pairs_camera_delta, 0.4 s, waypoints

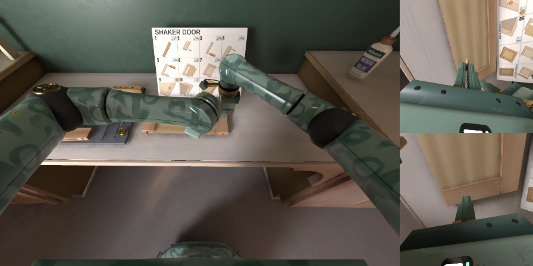R 94 -77 614, 0 53 85, 2 -85 53, 0. L -9 -39 546, -7 3 100, 41 -91 6, 6. Base. Head 0 53. Camera 1270, 0 -60 -80

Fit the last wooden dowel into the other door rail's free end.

R: position x=+0 y=+0 z=+0 | L: position x=+46 y=+33 z=-7 rotation rx=+5.4 ry=-1.7 rz=+29.9 grip=-6 | base forward=+0 left=+0 turn_left=+0.0
